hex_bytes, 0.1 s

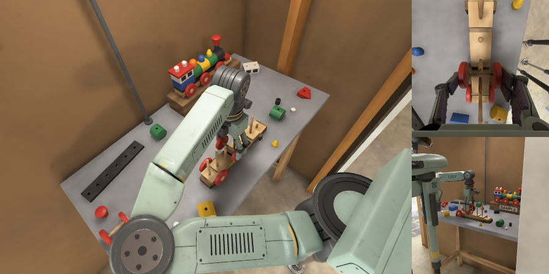R 27 574 383, 0 100 0, 73 0 -68, 77. Base. Camera 667, -7 81 59, 100 9 0

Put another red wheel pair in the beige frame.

80080086A80080080072C800800800
